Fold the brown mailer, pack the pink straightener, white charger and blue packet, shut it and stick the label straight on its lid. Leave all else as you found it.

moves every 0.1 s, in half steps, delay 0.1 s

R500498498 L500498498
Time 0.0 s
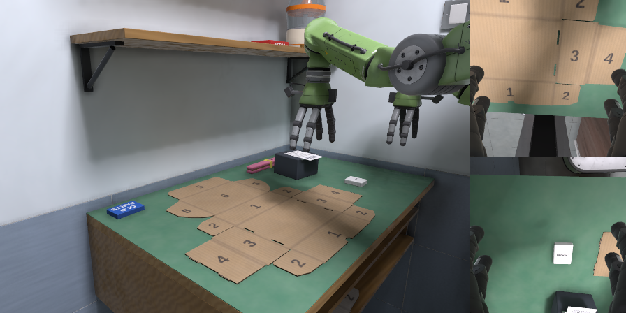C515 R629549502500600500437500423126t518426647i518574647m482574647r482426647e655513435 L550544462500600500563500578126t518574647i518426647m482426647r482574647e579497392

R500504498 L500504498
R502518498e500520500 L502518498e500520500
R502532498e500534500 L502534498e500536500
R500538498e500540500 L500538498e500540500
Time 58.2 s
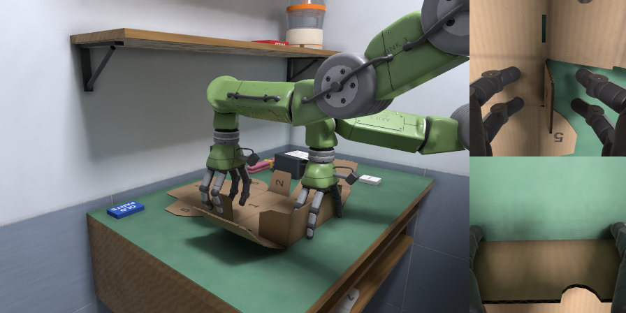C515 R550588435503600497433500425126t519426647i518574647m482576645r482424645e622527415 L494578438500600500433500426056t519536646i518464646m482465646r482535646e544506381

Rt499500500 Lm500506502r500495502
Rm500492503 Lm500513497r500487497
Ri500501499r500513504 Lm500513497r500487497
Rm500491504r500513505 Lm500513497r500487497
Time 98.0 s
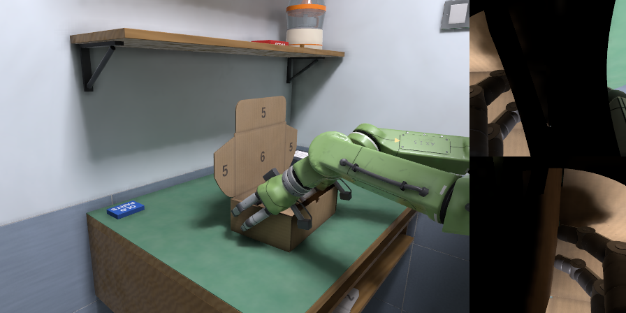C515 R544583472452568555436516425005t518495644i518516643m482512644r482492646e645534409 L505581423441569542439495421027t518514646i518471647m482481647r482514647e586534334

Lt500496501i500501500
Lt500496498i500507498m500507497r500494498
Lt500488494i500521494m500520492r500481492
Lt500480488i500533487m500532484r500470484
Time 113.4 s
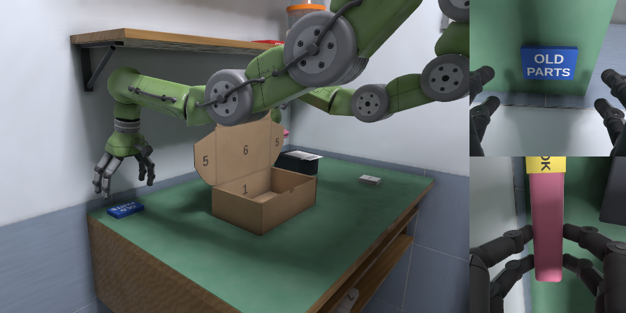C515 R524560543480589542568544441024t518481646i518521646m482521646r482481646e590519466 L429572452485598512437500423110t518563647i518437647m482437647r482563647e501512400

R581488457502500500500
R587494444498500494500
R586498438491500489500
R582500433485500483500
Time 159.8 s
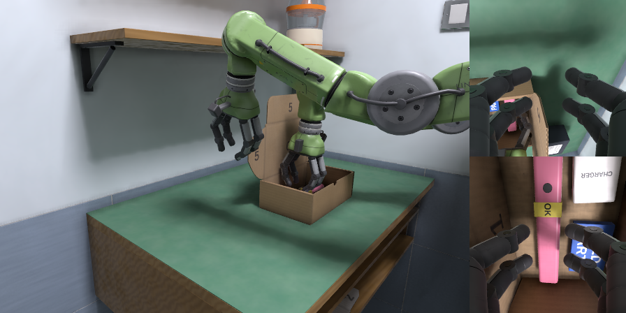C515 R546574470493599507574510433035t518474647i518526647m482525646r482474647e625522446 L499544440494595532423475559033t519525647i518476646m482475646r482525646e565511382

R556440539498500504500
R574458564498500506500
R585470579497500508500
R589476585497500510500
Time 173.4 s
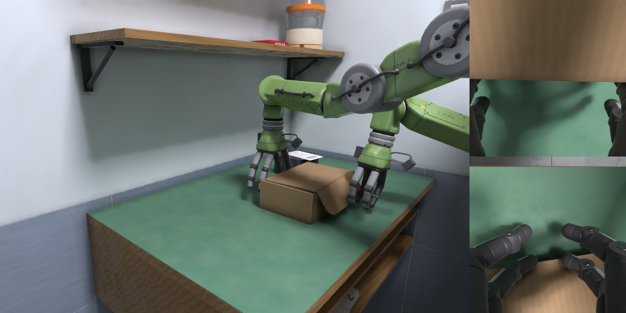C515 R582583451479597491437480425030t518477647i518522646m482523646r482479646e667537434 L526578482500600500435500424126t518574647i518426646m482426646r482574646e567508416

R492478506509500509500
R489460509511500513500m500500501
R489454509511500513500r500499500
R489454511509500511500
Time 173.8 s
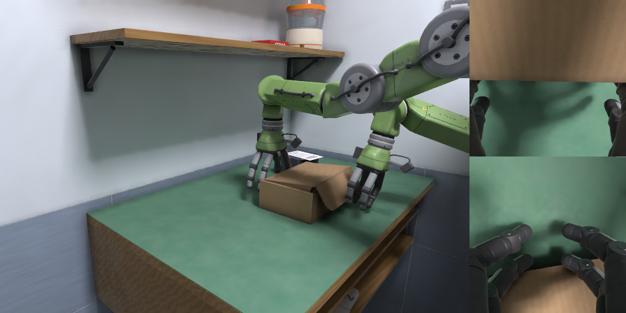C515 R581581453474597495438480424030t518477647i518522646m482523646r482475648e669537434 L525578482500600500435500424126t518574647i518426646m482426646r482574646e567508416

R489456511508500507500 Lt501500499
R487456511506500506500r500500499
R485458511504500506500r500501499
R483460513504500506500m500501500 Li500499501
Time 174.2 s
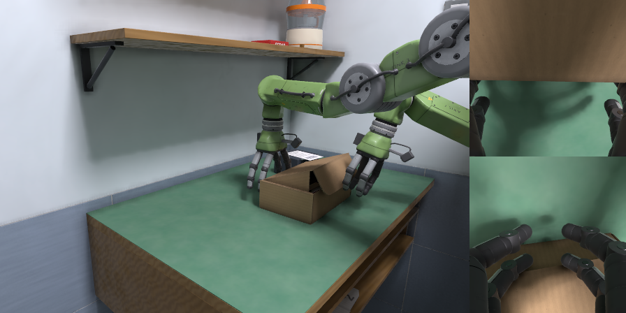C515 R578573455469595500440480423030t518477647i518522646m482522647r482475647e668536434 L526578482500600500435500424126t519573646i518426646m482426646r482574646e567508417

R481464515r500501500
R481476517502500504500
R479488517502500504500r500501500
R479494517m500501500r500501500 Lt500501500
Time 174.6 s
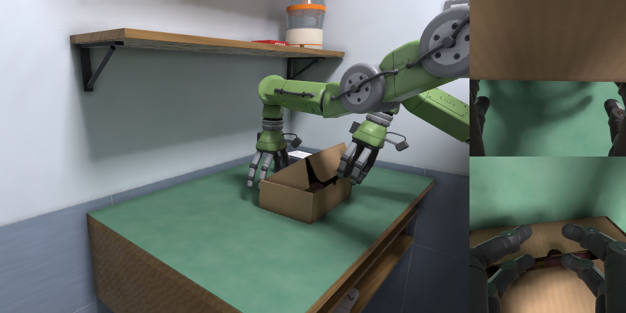C515 R575566458466594502440480423030t518477647i518522646m482523647r482476647e664536435 L526578482500600500435500424126t519574646i518424647m482426646r482574646e567508417

R479498517504500502500 Li500502500
R483506513504500504500
R487516509506500506500r500501500 Li500502500
R492514504504500506500 Lt500500501
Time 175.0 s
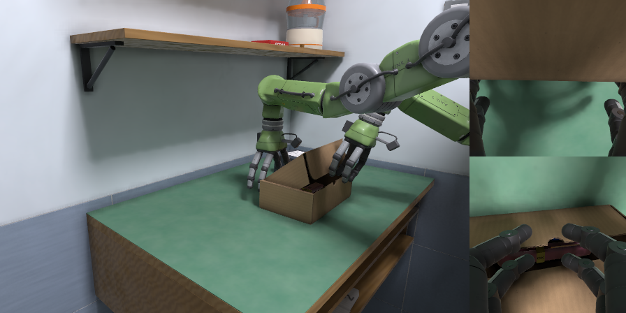C515 R571567462464593503441480422030t518477647i518522646m482523647r482477647e661536436 L526578482500600500435500424126t519575646i518425647m482426646r482574646e567508416

hold
Lt500499501
hold
R502500500 Li500501500
R502508498502500502500
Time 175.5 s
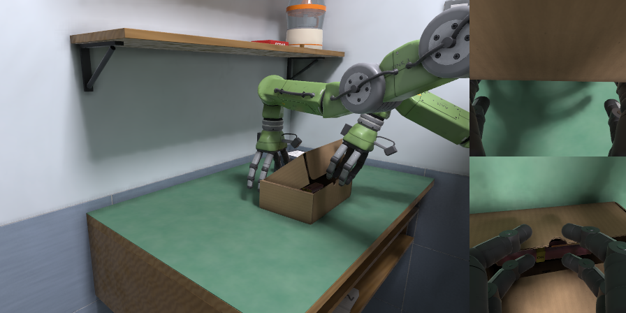C515 R570569462462592505441480422030t518477647i518522646m482523647r482477647e662536436 L526578482500600500435500424126t519575647i518426647m482426646r482574646e567508417

R502520498504500504500
R504526496504500506500m500499500 Lt500499500
R504524498504500506500 L504494498
R504512498 L502466498
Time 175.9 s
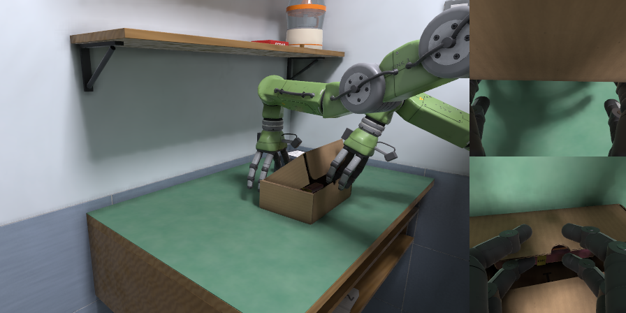C515 R570573462460591507442481421030t518477647i518522646m482524647r482477647e665537435 L526578482500600500435500424126t519574647i518427647m482426646r482574646e567508416

R502504498 L504434498t500500499
Rr500499500 L525420486i500499500
L552426471
L566430462
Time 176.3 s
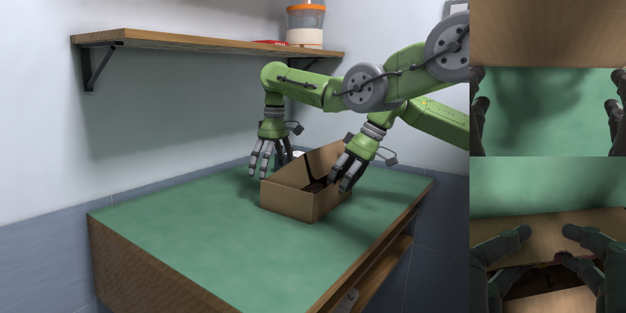C515 R570574462459591508442481421030t518477647i518522646m482523647r482478647e667538434 L528567481500600500435500424126t518573646i518427647m482426646r482574646e568508415

Rm500499500 L566436462
Rr500499500 L556460466
L546490469
L535516476
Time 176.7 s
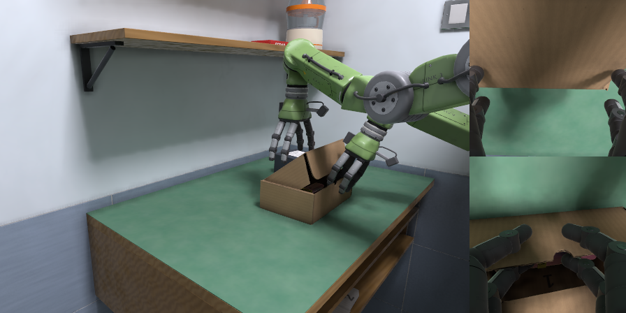C515 R570574462459591508442481421030t518477647i518522646m482523647r482477647e667538434 L541555473499600501435500424126t518574646i518426647m482426646r482574646e576512407

L527532478
L523542481t501500501
Rm500501500 L519540483
L511526489
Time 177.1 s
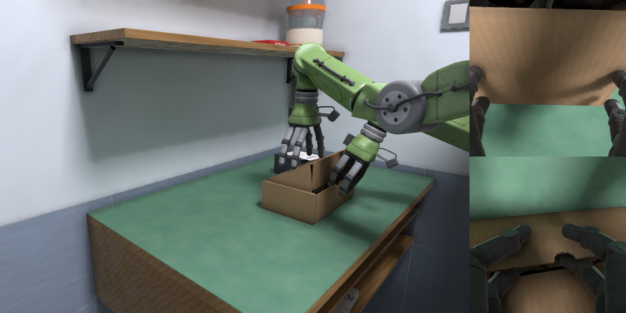C515 R570575462459591508442481421030t518477647i518522646m482522647r482476647e667538434 L546560469500600500435500424126t518574646i518425646m482426646r482574646e581517402

Rm500501500
R498494500m500501500r500501500 Li500502501
hold
R498492500
R502480496m500501500 L504506496t501499501
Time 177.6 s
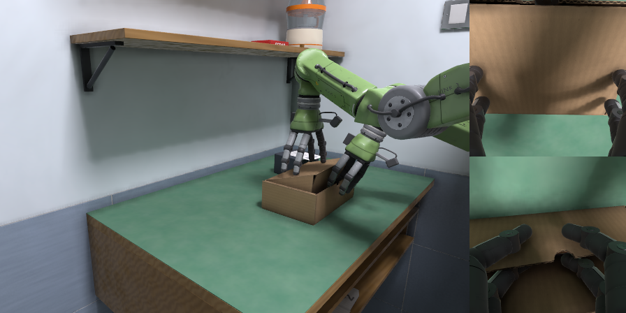C515 R570575462459591508442481421030t518477647i518522646m482523647r482476647e667538434 L547561469500600500435500424126t518575647i518425646m482426646r482574646e581517402

R507466492r500502500 L504508496
R513458487 L504510496i500503501
R519458483 L506512494t501498500
R525458478498500498500r500502499 L506518494
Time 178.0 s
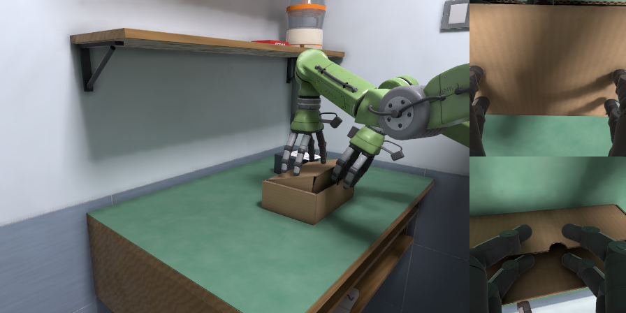C515 R573568459459591508442481421030t518477647i518522646m482523647r482477647e669537434 L547562468500600500435500424126t518575647i518425646m482426646r482574646e581518401

R526458474496500494500 L506522494
R525462476493500490500 L506524494t501498500
R523468479491500489500r500499500 L504522494
R517474485491500489500 L504524496
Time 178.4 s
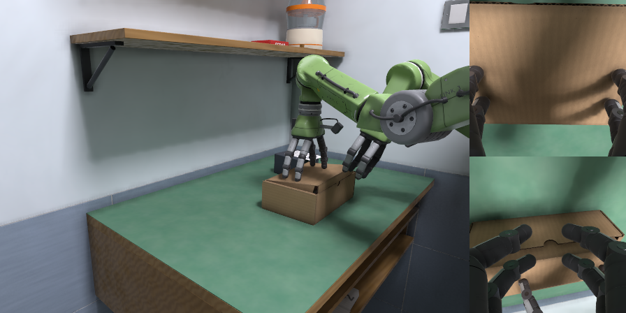C515 R578561455463593504441480422030t518477647i518522646m482523647r482478646e669535434 L548566468500600500435500424126t519574646i518426647m482426646r482574646e582520400

R511478491491498491500 L504524496
hold
R502496498498500498500 L502506496m500500501r500499501
Lt500499501
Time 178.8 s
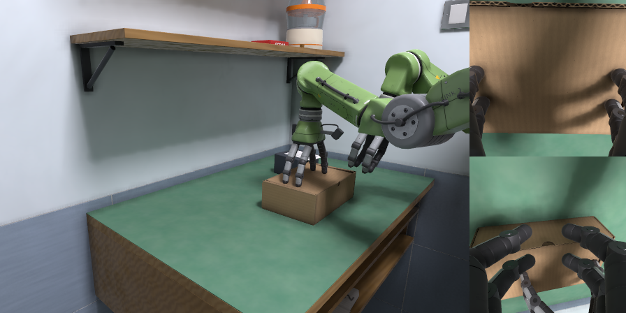C515 R580558453468595500440480423030t518477647i518522646m482523647r482477646e666534435 L548569467500600500435500424126t519573646i518426647m482425646r482575646e582521400

R500498498 Lm500501501
Lt500500501
hold
R504498506502496498500t500503500i500498500m500497500r500502500 L502502496t500497500i500504500m500503500r500496500
R521492545513476485500t500505500i500496500m500495500r500504500 L498480496500504500500t499495499i500505500m500505500r500494500
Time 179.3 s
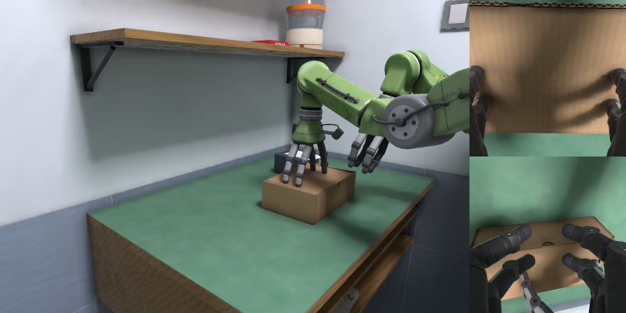C515 R580558454469595500441480422029t518477646i518522646m482523647r482478646e665533435 L548568467500600500435500424126t519573647i518427647m482426647r482574646e582521400

R539484586526456474500m500495500 L492458495500512500500
R551478605534444472500t500505500i500496500m500495500r500504500 L477460483502540500500t500497500i500504500m500504500r500495500
R549478607540442473500t500502499m500497499 L464480470500566500500t500497500i500504500m500504500r500495500
R523486607543442477500t500507498i500491497m500490497r500510497 L457492461500580500500t500497500i500504500m500504500r500495500
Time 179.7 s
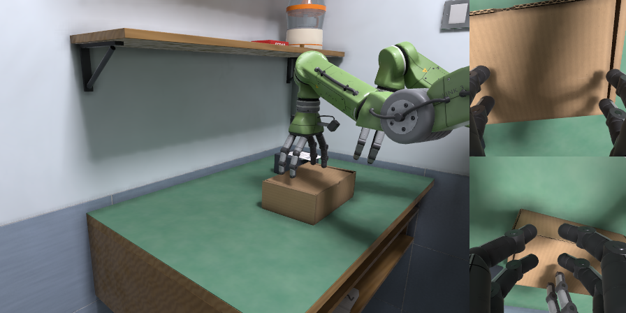C515 R589555472483598510467504406020t518483646i518518646m482518647r482482646e662528436 L545563465500600501421501439119t518568647i518433647m482432647r482567647e581519399

R493494607545442483500t500501500i500499500m500498500r500501500 L457494461500582500500t500497500i500504500m500504500r500495500
R467502608547442489500t500505499i500493498m500493498r500507498 L457496461498584500500t500497500i500503500m500504500r500496500
R451506609550442493500t500498502i500503502m500503502r500497502 L456496463498584502500t500497500i500504500m500504500r500496500
R445508608550442499500t500498501m500503501 L456496463500582502500t500497500m500504500r500496500
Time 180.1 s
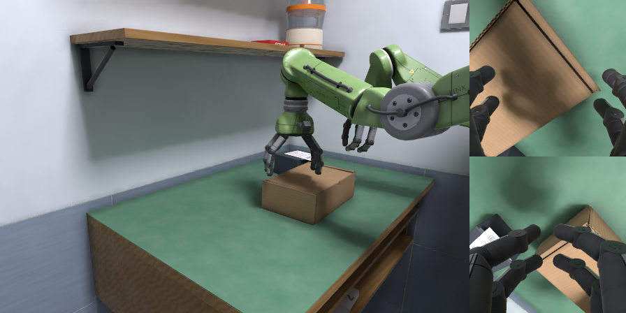C515 R584554498483591537515539409010t518487646i518513645m482512645r482487645e657527440 L534561456500600500400500503109t518563647i518438647m482438647r482561647e578516394

R446512606548440505500 L458496463500582500500t500497500i500503500m500504500r500495500
R450534593549440511500 L460494462500584500500t500497500i500503500m500504500r500495500e487474487
R455552575545444515500 L462494464500578502500t500497500i500504500m500504500r500495500
R473540542529466514500 L479496477500548502500t500497500m500504500r500495500
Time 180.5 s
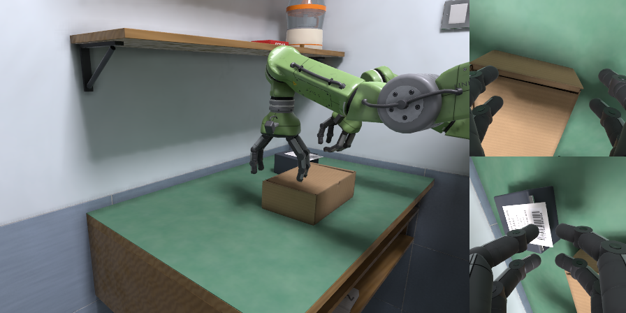C515 R574560517463577552543563436016t518484647i518516647m482516647r482484647e657531441 L526561449501600500415500553103t518560647i518441647m482442647r482556647e576512392

R491514513 L493498490500518500500t500497500i500504500m500504500r500495500
R498500500504496504500 Lt500497500i500504500m500504500r500495500
Lt500496500m500504500r500495500
Lt500496500i500504500m500504500r500495500
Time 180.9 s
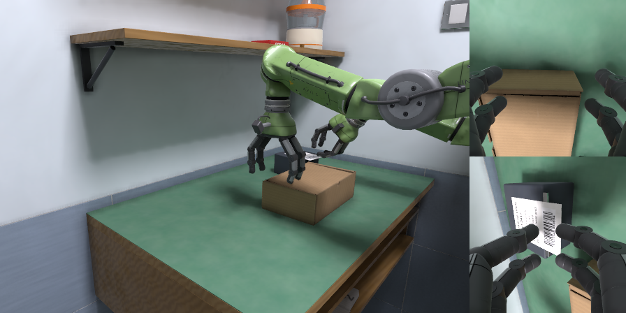C515 R572563521454571554546570446017t518484647i518516647m482516647r482484647e660534440 L524561447501600500424500565095t518556647i518446647m482446647r482551647e575511391

Lt500496500i500504500m500504500r500495500
Lt500496500m500504500r500495500
R502496498 Lt500496500i500504500m500504500r500495500
Lt500496500i500504500m500504500r500495500
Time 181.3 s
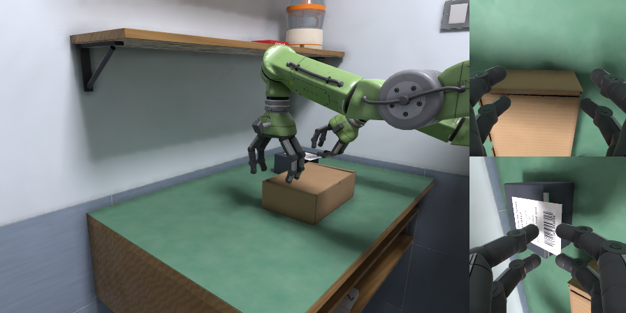C515 R572563521454571554546571446017t518484647i518516647m482516647r482484647e660534440 L524561448501600500424500565085t518551647i518450647m482451647r482544647e575511391

Lt500496500i500504500m500504500r500495500
Lt500496500i500504500m500504500r500495500
Lt500497500i500504500m500504500r500495500
Lt500497500i500504500m500504500r500495500
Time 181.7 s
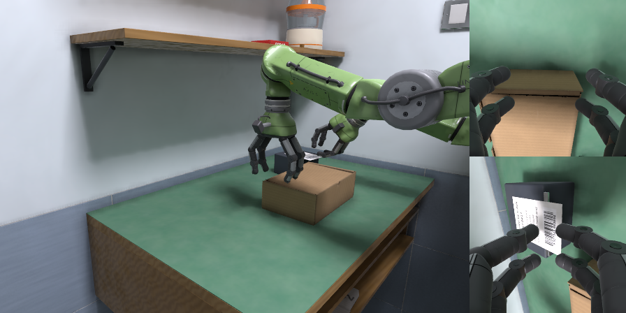C515 R572563520454571554546571446017t518484647i518516647m482516647r482484647e660534440 L524561447501600500424500565076t518546647i518454647m482455647r482539647e575511391

Lt500496500i500504500m500505500r500495500
Lt500496500i500505500m500505500r500495500
Lt500495500i500505500m500505500r500495500
Lt500495500i500505500m500505500r500495500
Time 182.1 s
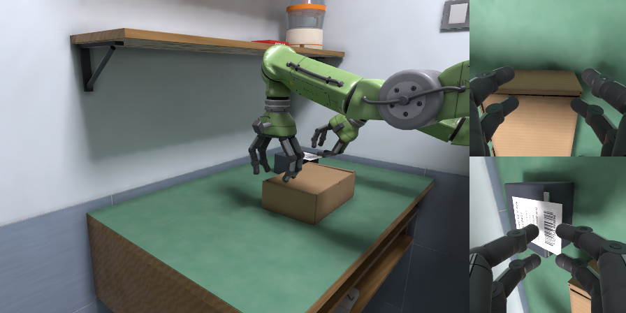C515 R572563520454571554546571446017t518484647i518516647m482516647r482484647e660534440 L524561447501600500424500565066t518541647i518460647m482461647r482533647e575511391

Lt500495500i500505500m500505500r500495500
Lt500495500i500505500m500505500r500495500
Lt500495500i500505500m500505500r500495500
Lt500495500i500505500m500505500r500495500
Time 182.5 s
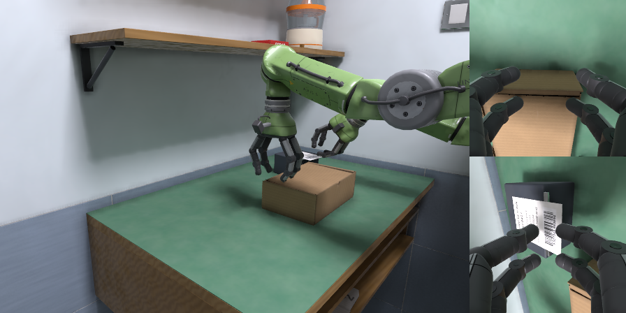C515 R572563520454571554546571446017t518484647i518516647m482516647r482484647e660534440 L524561447501600500424500565056t518536647i518464647m482465647r482528647e575511391

Lt500495500i500505500m500506500r500495500
Lt500495500i500506500m500506500r500495500
Lt500495500i500506500m500506500r500495500
Lt500495500i500506500m500506500r500495500
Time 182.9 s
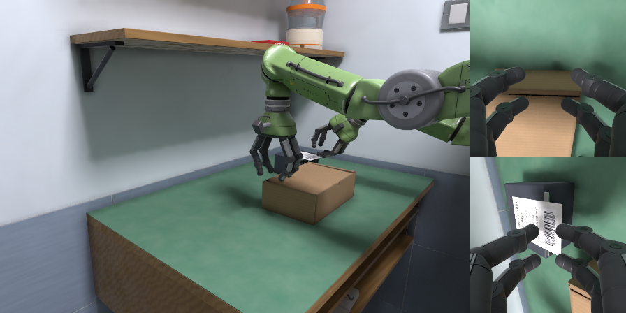C515 R572563520454571554546571446017t518484647i518516647m482516647r482484647e660534440 L524561447501600500424500565044t518530647i518470647m482472647r482523647e575511391

Lt500495500i500506500m500506500r500495500
Lt500495500i500506500m500506500r500495500
Lt500495500i500506500m500506500r500495500
Lt500495500i500506500m500506500r500495500
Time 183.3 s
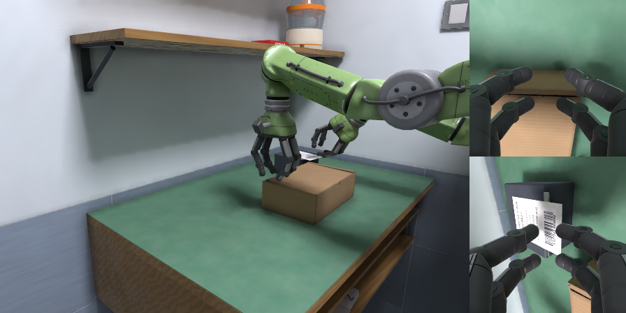C515 R572563520454571554546571446017t518484647i518516647m482516647r482484647e660534440 L524561447501600500424500565031t518524647i518477647m482478647r482517647e575511391

Lt500495500i500506500m500506500r500495500
Lt500495500i500506500m500506500r500495500
Lt500495500i500506500m500506500r500495500
Lt500495500i500506500m500506500r500495500
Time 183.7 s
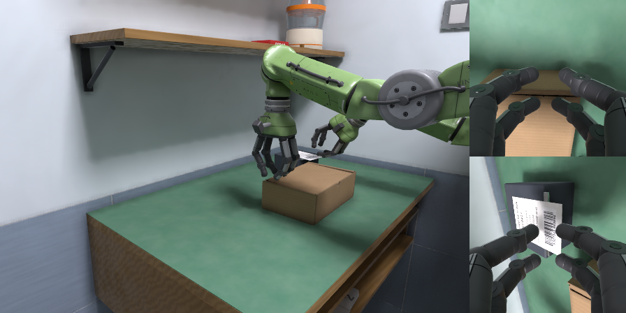C515 R572563520454571554546571446017t518484647i518516647m482516647r482484647e660534440 L524561447501600500424500565018t518518647i518484647m482485647r482512647e575511391

Lt500495500i500506500m500506500r500495500
Lt500495500i500506500m500506500r500494500
Lt500495500i500506500m500506500r500496500
R500504500 Lt500495500i500506500
